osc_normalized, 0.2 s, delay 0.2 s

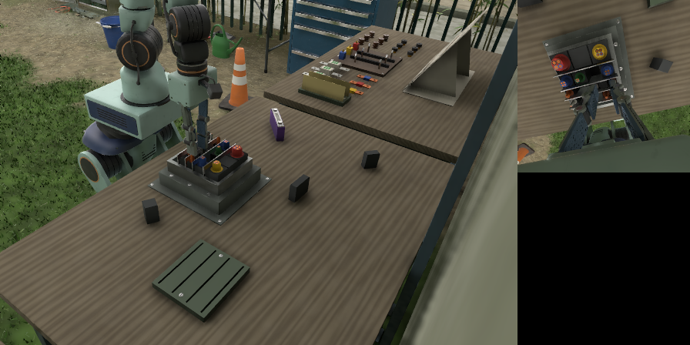R 330 -142 134, 1 0 -100, -5 -100 0, 25. Base. Camera 852 -767 660, -39 70 -60, 85 52 5

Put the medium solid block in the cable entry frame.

[-0.008, -0.082, 0.062, 0.000, 0.001, -0.040, 0.36, 0.000, 0.000, 0.000]
